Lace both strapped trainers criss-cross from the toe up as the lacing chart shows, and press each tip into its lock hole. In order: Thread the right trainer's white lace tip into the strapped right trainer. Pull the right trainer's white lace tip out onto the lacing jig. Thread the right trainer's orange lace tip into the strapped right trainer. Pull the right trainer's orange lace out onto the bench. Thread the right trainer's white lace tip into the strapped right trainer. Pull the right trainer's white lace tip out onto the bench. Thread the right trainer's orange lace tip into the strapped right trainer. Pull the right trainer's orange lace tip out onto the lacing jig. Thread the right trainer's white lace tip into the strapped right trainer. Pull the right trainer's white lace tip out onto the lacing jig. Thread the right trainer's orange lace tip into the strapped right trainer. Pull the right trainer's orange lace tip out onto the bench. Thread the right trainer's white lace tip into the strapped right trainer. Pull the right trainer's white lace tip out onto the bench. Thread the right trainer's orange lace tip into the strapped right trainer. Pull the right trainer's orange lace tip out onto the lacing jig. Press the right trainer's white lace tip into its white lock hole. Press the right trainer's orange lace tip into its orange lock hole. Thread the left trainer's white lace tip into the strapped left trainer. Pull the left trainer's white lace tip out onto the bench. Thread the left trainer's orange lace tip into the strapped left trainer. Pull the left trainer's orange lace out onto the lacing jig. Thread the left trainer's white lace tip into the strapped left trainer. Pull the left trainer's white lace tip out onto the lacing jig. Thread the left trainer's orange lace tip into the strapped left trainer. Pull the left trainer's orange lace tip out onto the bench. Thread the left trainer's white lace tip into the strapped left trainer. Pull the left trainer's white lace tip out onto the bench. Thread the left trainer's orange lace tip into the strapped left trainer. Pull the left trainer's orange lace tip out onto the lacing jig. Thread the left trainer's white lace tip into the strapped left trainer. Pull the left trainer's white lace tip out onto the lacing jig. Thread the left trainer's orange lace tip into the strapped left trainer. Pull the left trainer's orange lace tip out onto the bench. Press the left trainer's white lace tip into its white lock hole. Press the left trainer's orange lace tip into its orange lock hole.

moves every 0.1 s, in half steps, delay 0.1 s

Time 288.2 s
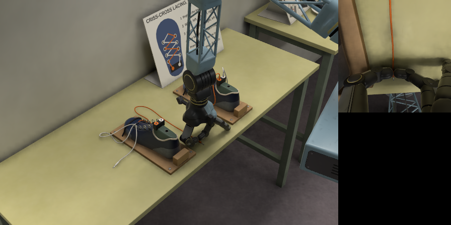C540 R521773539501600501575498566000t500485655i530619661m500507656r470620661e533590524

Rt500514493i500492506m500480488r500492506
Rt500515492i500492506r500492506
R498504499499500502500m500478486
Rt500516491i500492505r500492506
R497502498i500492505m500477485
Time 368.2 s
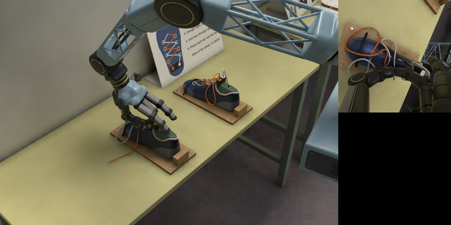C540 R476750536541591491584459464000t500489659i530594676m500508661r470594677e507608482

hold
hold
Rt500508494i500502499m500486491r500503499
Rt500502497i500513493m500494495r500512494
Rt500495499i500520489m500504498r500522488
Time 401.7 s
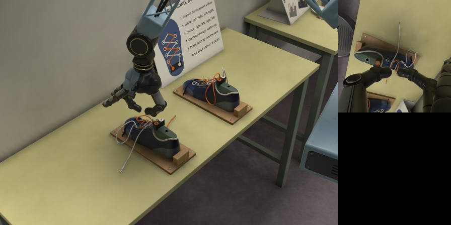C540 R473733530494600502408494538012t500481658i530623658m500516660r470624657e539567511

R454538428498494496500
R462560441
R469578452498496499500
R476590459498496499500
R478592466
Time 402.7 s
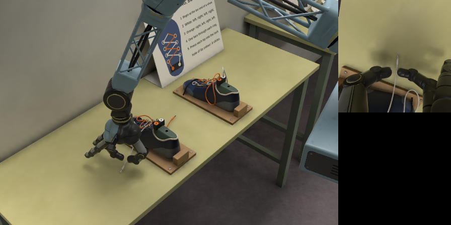C540 R459764508499600500406499533012t500481658i530623658m500516660r470624657e517595499

hold
R500500500
hold
hold
R500498500
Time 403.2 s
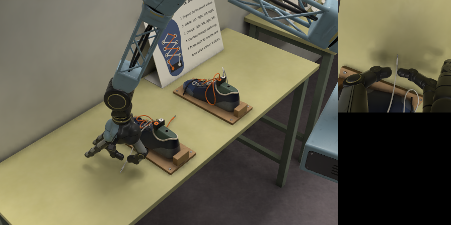C540 R459764508498600500406498533012t500481658i530623658m500516660r470624657e517595499

hold
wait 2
R493518502
R487534500500502500500
R490540500500504500500
R492530501
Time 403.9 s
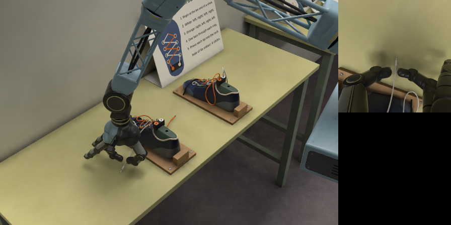C540 R458768508499600500406499534012t500481658i530623658m500516660r470624657e515598499

R497522500
R497518500
hold
hold
Rt500501501i500501499m500499501
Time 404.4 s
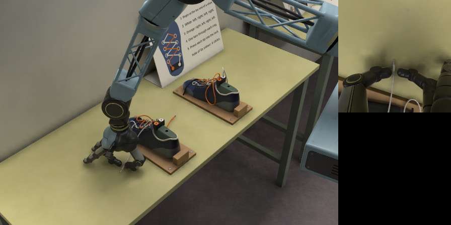C540 R456772508498600500406498535011t500482657i530623658m500516660r470624657e513603499

Rt500504501m500495501
hold
Rt500504501m500495500
R503508500t500503500m500495500
Rt500503501
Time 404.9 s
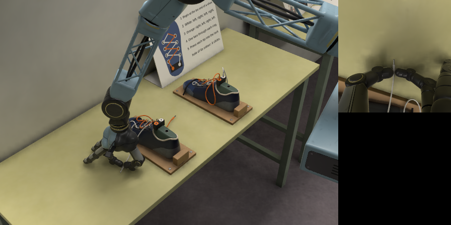C540 R456773508498600500406498535002t500486657i530623659m500511660r470624657e513603499

Rt500503501m500496501
Rt500498501m500501501
Rt500503498i500500499m500491495r500497503
Rt500510494i500497503m500482488r500493506
Rt500515490i500493505m500475482r500493506
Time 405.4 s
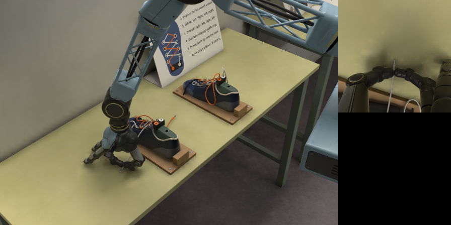C540 R456773508498600500406498535000t500487656i530621660m500508659r470623658e513603499

Rt500515491i500492506r500492506
Rr500492506
Rt500516491i500492506r500492506
R501504498i500492506m500475482r500492506
R492490497501498498500
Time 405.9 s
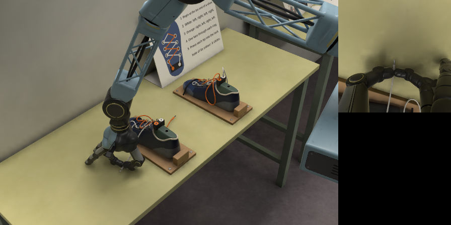C540 R456773508497600501406497535000t500488657i530616664m500507659r470617664e513603499

R482474494501494498500t500516490i500492505m500474481r500492505
R466460489502490501500i500492505r500492505
R451452488502486504500t500514492i500492505m500477485r500492505
R439450484504484505500t500510494i500492505m500482489r500492505
R433450482505482506500t500508496i500492505m500486492r500492505e501484486
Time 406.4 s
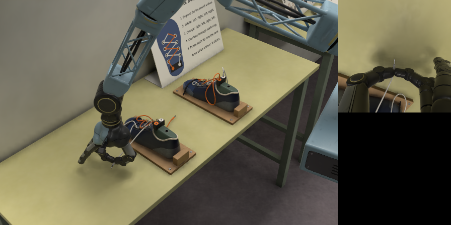C540 R448764506495600502404494527000t500488658i530605672m500507660r470605671e514599496

R430448483505480506500i500495503r500493504e501486488
R429446484504480508500t500509495i500498501m500485491r500496502
R430448483504480508500t500511493i500501499m500482488
R432450484503478510500t500513492m500480486
R446454492504472511500t500515491i500500499m500478484r500499500
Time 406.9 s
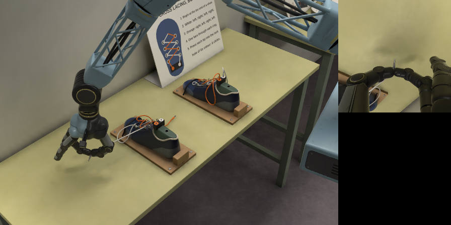C540 R430751502488599505401488509000t500487658i530599675m500507661r470597676e514595493

R466458509505464514500t500516489i500498500m500475481
R496468525502454517500t500518488i500497501m500473479r500499500
R522478541501446518500i500496502r500498501
R536486549500444517500
R540492550496446515500e563496612
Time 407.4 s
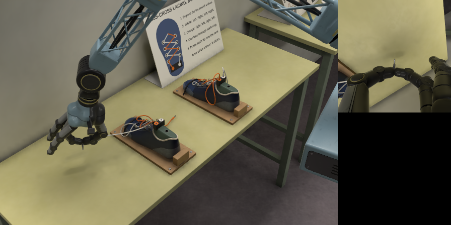C540 R426742507474597500408475471000t500488658i530596676m500507661r470596676e520590503

R543496550495450514500e568504613
R544496548495452514500e574514615
R544496545495452514500e578528619
R542498541492452514500e581538616
R541498538490454513500e580546607
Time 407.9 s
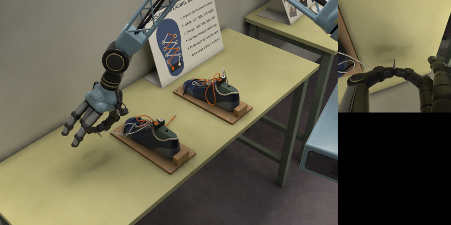C540 R437740518466593484433465434000t500488658i530595676m500507661r470595677e537591530

R540496537490454510500e577554598
R544498535488450509500e581568596
R548498533487444510500
R549498532484440511500
R556496529483434510500
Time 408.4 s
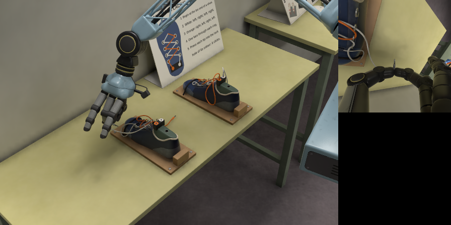C540 R448739527470588462473454415000t500488658i530595676m500507661r470595677e557605555

R566498525482426507500
R577498520481422506500
R583500512480424503500
R581504506483436500500
R571510498487452498500
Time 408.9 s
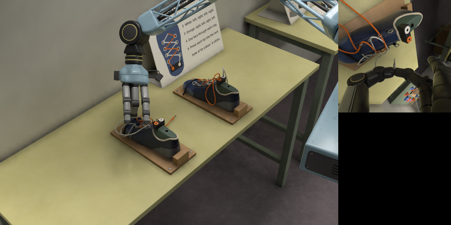C540 R467738532498579439530442424000t500488658i530595676m500507661r470595677e569626567

R552510497492470497500
R530508497495486496500
hold
Rt500517489i500499500m500474480
Rt500514491i500497501m500478485r500498501
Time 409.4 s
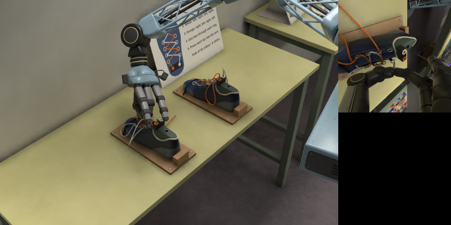C540 R476740532511576436542438434000t500488658i530595676m500507661r470595677e570631568

Rt500510494i500495502m500483489r500496501
Rt500509495i500498501m500485491r500498501
R500502497i500501500r500499500
Ri500502499r500502499
hold
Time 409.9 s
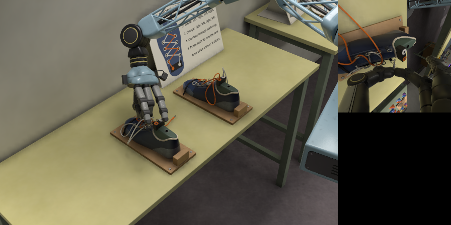C540 R476740532511576436542438434000t500488659i530592677m500507661r470592678e569631567

hold
hold
Ri500502499r500501499
hold
hold
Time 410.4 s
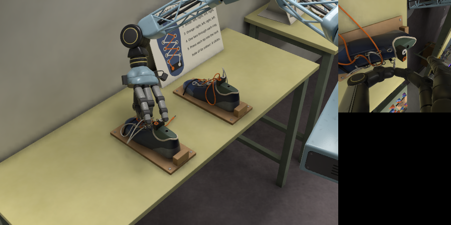C540 R476740532511576436542438434000t500488659i530594676m500507661r470594676e569631567

hold
R506510505
R510522510
R510524510
R506518505
R502510501
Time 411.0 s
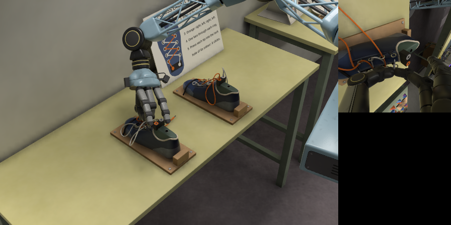C540 R478744533511576436542438434000t500488659i530594676m500507661r470594676e570633568

R500504500
hold
hold
hold
hold
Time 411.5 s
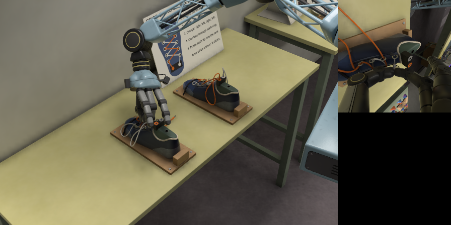C540 R478745533511576436542438434000t500488659i530594676m500507661r470594676e570634568

hold
R499498502
hold
hold
hold
R507502500
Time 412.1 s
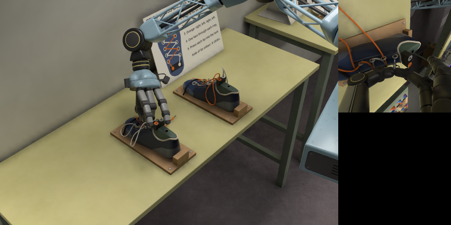C540 R478744534511576436542438434000t500488659i530594676m500507661r470594676e570634568

R513504502
R518504506
R517502508500498500500
R517502508500496500500
R514502505497492498500
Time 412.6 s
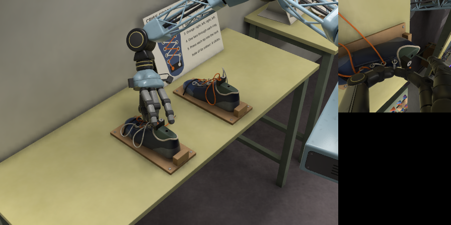C540 R481745535512576436543438434000t500488659i530594676m500507661r470594676e572634569

R510502503491480496500
R506504499486468495500t500510494m500484490
R506504499485462494500t500512492m500481487
R504504498483464492500t500513491m500478485
R504504498489476494500t500515490m500476483
